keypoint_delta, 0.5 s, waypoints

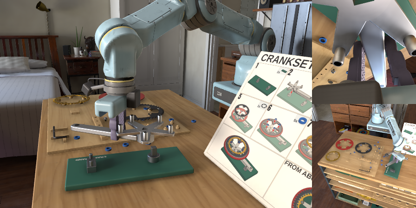R -79 230 561, -1 100 0, -28 -1 -96, 26. Base. Camera 1156, 0 29 96, 100 -1 0

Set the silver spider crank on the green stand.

R526510461483499476518499525 B500500500
